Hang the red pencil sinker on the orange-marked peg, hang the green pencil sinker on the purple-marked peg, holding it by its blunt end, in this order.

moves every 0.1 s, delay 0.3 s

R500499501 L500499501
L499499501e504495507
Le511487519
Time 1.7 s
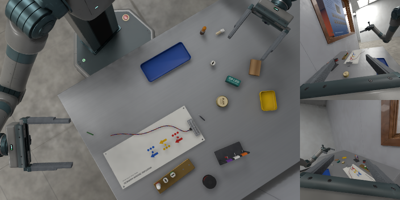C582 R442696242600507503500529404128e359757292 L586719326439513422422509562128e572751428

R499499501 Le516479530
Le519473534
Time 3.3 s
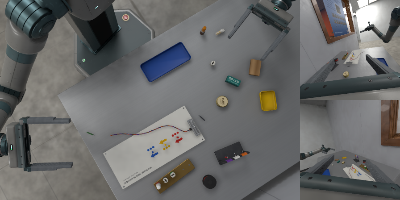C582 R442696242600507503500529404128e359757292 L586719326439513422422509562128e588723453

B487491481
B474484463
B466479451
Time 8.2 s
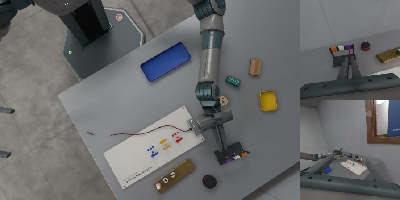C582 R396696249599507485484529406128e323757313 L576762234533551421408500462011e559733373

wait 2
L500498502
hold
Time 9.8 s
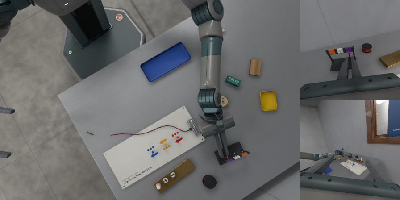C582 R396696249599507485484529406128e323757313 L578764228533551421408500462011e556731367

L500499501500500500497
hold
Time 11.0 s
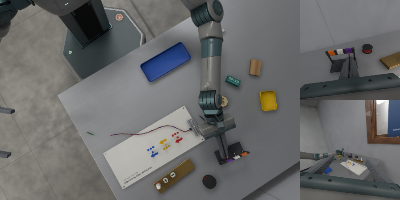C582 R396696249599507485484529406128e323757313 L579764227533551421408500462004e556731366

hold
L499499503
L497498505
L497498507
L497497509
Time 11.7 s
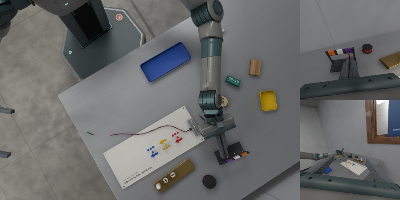C582 R396696249599507485484529406128e323757313 L578764227533552421408500462004e556731366

L510497518
L521498519e514495517
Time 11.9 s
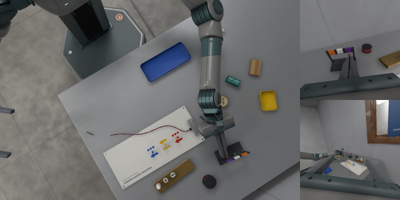C582 R396696249599507485484529406128e323757313 L578764228533552421408500462004e556732367

L530498519e517491517
L533498518
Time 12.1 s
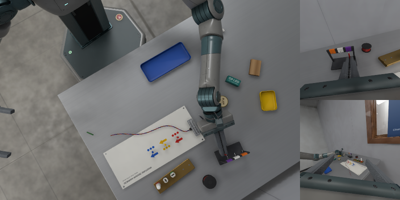C582 R396696249599507485484529406128e323757313 L577764230533552421408500461004e557732369

L529499514
L523499508
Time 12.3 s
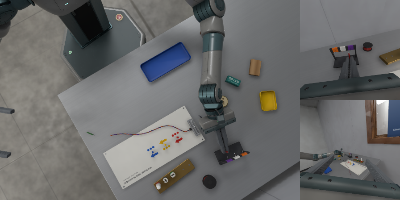C582 R396696249599507485484529406128e323757313 L580763233533552421408500461004e559732372

L516500501
L509500496
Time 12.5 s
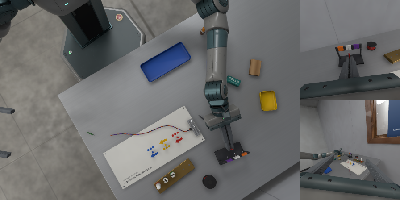C582 R396696249599507485484529406128e323757313 L585763236533552421408500461004e562730375

L504500496
L502500498
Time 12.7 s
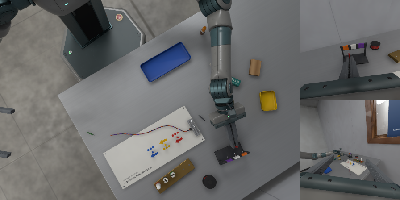C582 R396696249599507485484529406128e323757313 L589763238533552421408500462004e564729376

L501499500
hold
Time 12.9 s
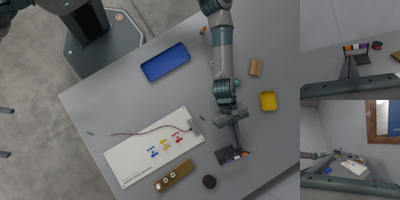C582 R396696249599507485484529406128e323757313 L591764237533552421408500462004e564729376

hold
hold
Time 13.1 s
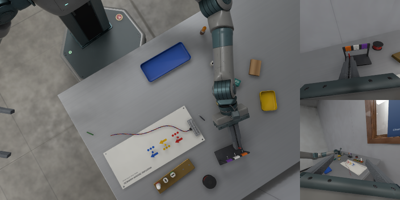C582 R396696249599507485484529406128e323757313 L592764236533552421408500462004e563728375

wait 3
L500499500
L501499500
L501500499
L501500499
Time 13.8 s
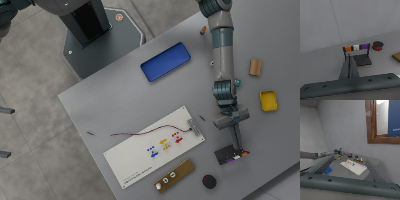C582 R396696249599507485484529406128e323757313 L592764236533552421408500462004e563728375

L501500499
L501499499
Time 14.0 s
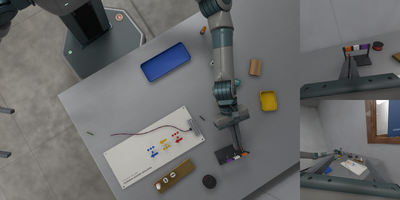C582 R396696249599507485484529406128e323757313 L592764236533552421408500462004e563728374

L501499499
L501499498
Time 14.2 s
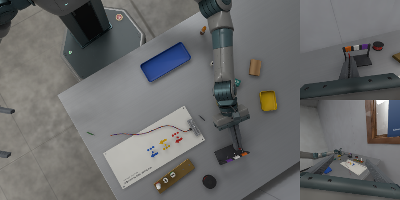C582 R396696249599507485484529406128e323757313 L592764236533552421408500462004e563728374

L501499498
L502499497
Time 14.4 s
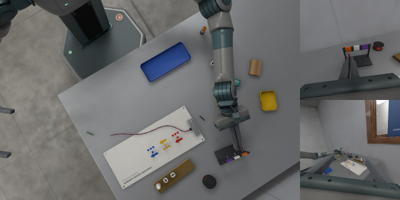C582 R396696249599507485484529406128e323757313 L592764235533552421408500462004e563728374

L502500497
L502500497
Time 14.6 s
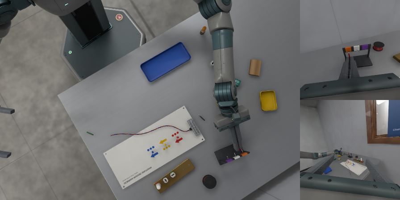C582 R396696249599507485484529406128e323757313 L592764235533552421408500462004e563728373

hold
hold
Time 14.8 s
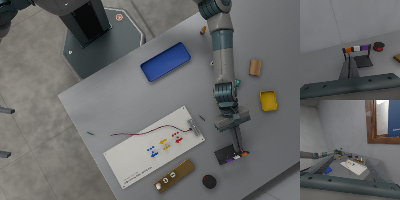C582 R396696249599507485484529406128e323757313 L593764234533552421408500462004e562728372

hold
hold
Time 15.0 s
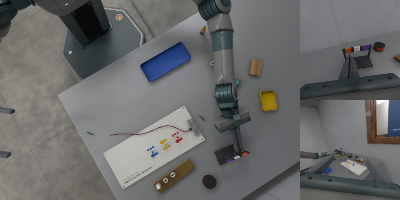C582 R396696249599507485484529406128e323757313 L593764233533552421408500462004e562727372

L500499501500500500510
L500499501500500500505
hold
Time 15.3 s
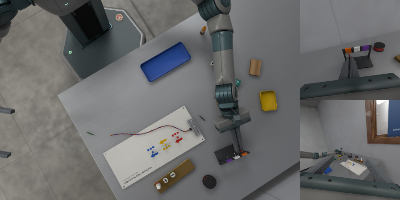C582 R396696249599507485484529406128e323757313 L593764233533551421408500462004e562727371

hold
hold
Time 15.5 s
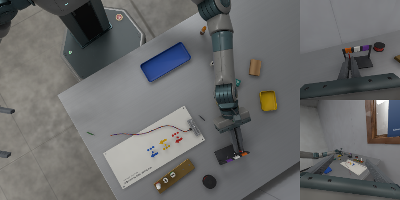C582 R396696249599507485484529406128e323757313 L593764233533552421408500462009e562727371

hold
L497496511
R502500501500500501460 L493491520500500500540
R509504500500500503460 L493481529500500500540
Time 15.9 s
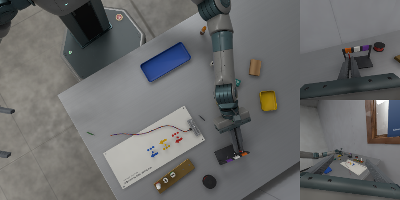C582 R396696249599507485484529406128e323757313 L593764233533552421408500462008e562727371

R518509499501499507460 L494469532500500500540
R530516497502499513460 L502457534500500500532e523484531
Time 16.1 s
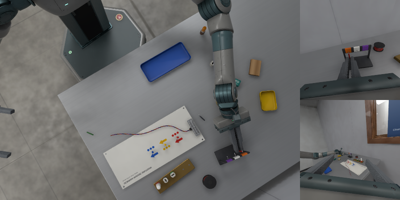C582 R396696249599507485484529406128e323757313 L593764234533552421408500461013e562728372

R540523495503498517460 L510448536e526476532
R546528491504498521460 L521445539e528470535
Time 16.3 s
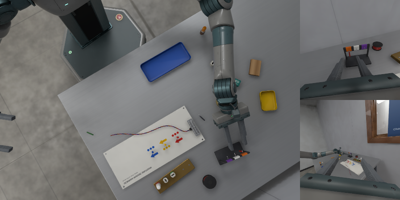C582 R397697249599509485483529406088e323756313 L591761239533552421408501461063e564728376

R548531489504499523465 L529447543e527469538
R547532487504499525500 L535449544e526468539
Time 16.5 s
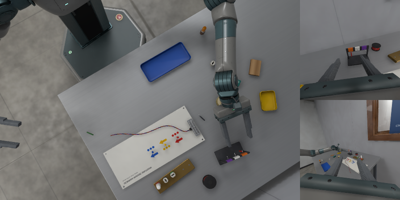C582 R402700248598516486482529406048e322755311 L592754244534551421408501461080e567727381

R543532486504499525500 L536452544e523468539
R539531488504499525500 L534456540
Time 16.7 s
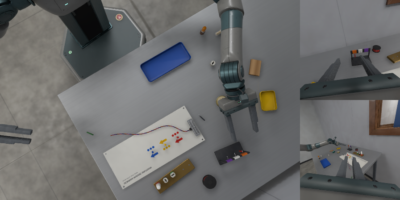C582 R410704246595527488480529407013e319750306 L595745250534551421408501461080e572723387

R535531490504499525500 L529462535
R530528494504499524500 L521471526
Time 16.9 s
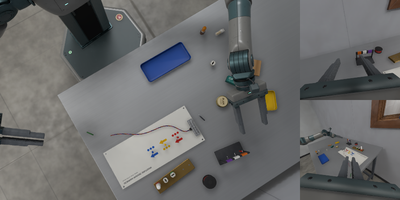C582 R416709245592537490478529407013e317743299 L599739256534551421408501461080e576718393

R524526498503499522500 L514480518
R519523501503499520500 L509487512
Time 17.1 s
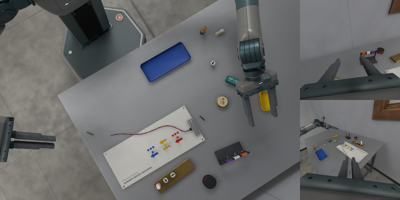C582 R425715242584553492474528407013e315734290 L606731264533551421408501461080e580713399

R515522503503500519500e526473462
R512520505503500519500e539497465
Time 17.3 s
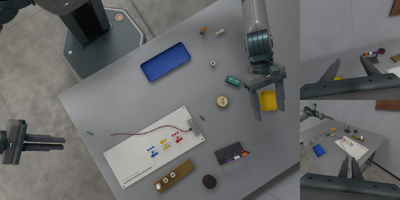C582 R429719241578562494472527408013e314723281 L609727267533552421408501461080e582709404

R512520508503499520500e549509465
R511521510504499522500e552507465
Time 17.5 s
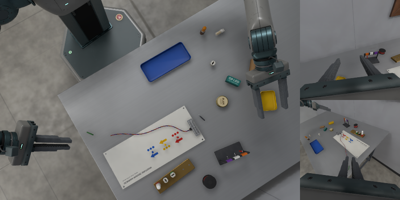C582 R433724241569573496469524408013e315713274 L611724269533552421408501462080e582708405

R509522511504498524500e555503465
R506522512504498525500e554499468
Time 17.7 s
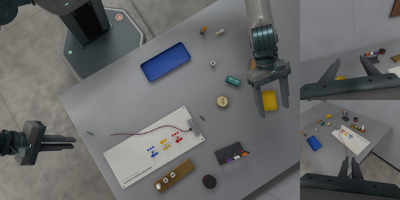C582 R435727242561579498467523409013e320711269 L611724270533552421408501461080e583707406

R503520512503498525500e550492470
R501519511503498525500e546484472
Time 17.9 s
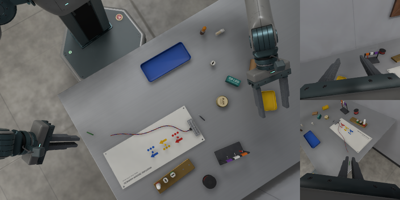C582 R437731243551586500465521409013e328713263 L611724270533552421408501461080e583707406

R498519509503499525500e542480475
R496518509504499525500e541477477
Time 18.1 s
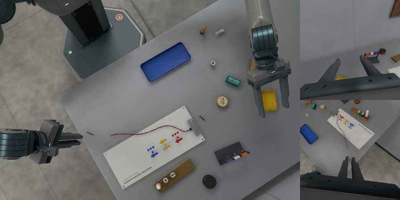C582 R438735245538592503463518409013e337713258 L611724270533552421408501461080e583707406

R495517509504499525500e540477479
R494516509504498525500e541477481
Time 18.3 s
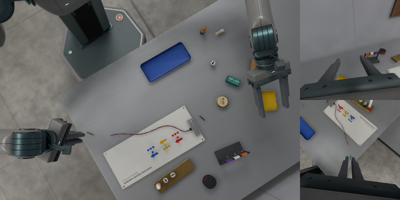C582 R438739247525597505462515409013e344711253 L611724270533552421408501461080e583707406

R493516509503498525500e541477483
R493515509503498525500e541479485
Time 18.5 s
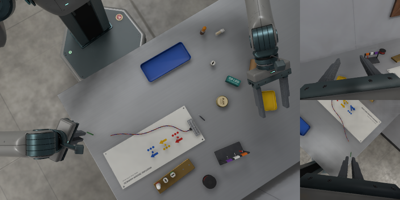C582 R438742248511599508461511409013e350707250 L611724270533552421408501461080e583707406

R494523509503499522500e537482488
R495534507502499519500e531487491
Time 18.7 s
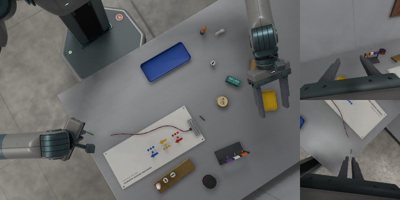C582 R437744249500600510460509409013e356703246 L611724270533552421408501461080e583707406

R496544505502500513500e521490494
R497548503e513494497
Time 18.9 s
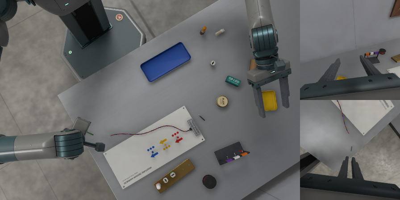C582 R436747251483598512460504408013e363700244 L612724270533552421408500461080e583707406

R497541501500500502500e506497499
R498531500e503501500
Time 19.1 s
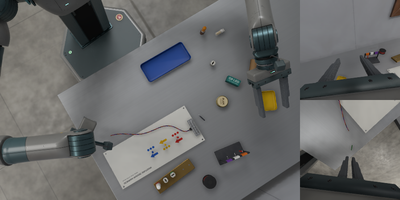C582 R435753252472595513460501408013e368697242 L612724270533552421408500461080e583707406

R499520500
hold
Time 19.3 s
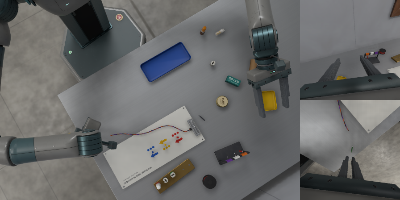C582 R435761252468594514460500408013e371696241 L612724270533552421408500461080e583707406

R500504501
hold
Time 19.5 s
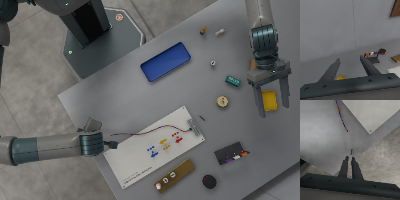C582 R435766252468594514460500408013e371696241 L611724270533552421408500461080e583707406

hold
hold
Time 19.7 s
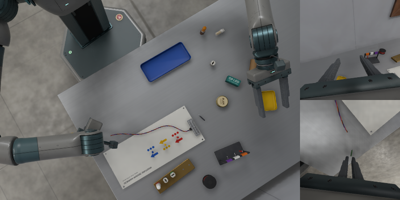C582 R435768252469594514461500408013e371696241 L612724270533552421408500461080e583707406

hold
hold
hold
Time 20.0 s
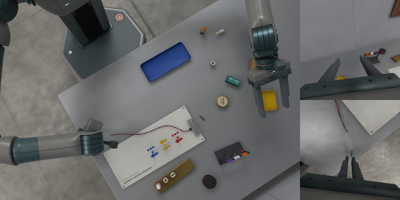C582 R435768252469594513461500408013e371696242 L612724270533552421408500461080e583707406

R499499501
R499498501
hold
hold
R499499501
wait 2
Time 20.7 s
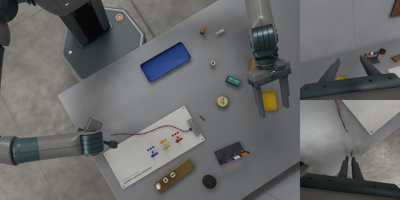C582 R435768252469594513461500408013e371696242 L611724270533552421408500461080e583707406

hold
R500502500
R500504499500499500500
R501506499
R501506499 L499499500
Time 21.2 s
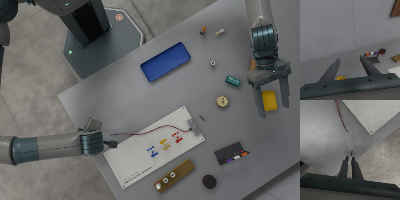C582 R435768252469594513461500408013e371696242 L611724270533552421408500461080e583707406

R500506499
R500505500
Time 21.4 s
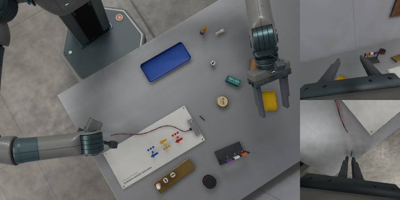C582 R435768252469594513461500408013e371697242 L611724270533552421408500461080e583707406

R500504500
R500503501
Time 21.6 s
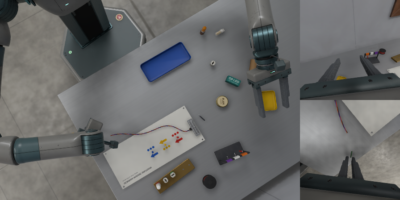C582 R435769252469594513461500408013e371697242 L611724270533552421408500461080e583707406

R499502501
R499502501
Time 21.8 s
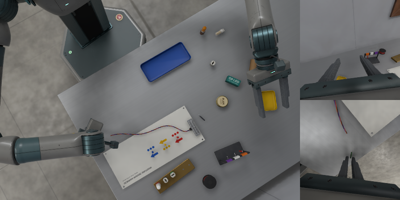C582 R435771251469594513461500408013e371698242 L611724270533552421408500461080e583707406

R499502500
R499502500
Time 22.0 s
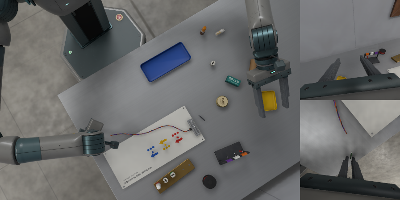C582 R435771251469594513461500408013e372698242 L611724270533552421408500461080e583707406

R500502500
R499499501
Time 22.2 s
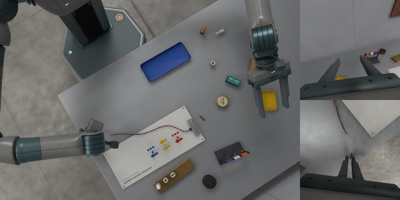C582 R435772251469594513461500408013e372698242 L611724270533552421408500461080e583707406

hold
hold
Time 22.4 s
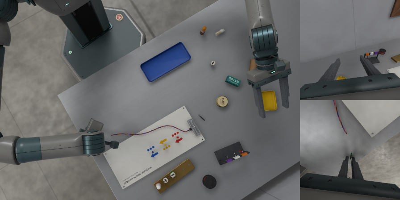C582 R435772251469594513461500408013e372698242 L611724270533552421408500461080e583707406

hold
hold
